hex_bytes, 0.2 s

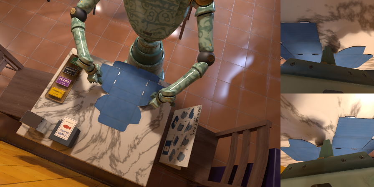R -164 1071 529, 32 94 -14, 12 10 99, 0. L 156 1070 402, -33 94 12, -56 -9 -82, 0. Base. Camera 1857, 8 92 39, 100 -8 0

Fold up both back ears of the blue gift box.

6EB7B47987799747EFFFF6EA8437978629797FBFF2800800800
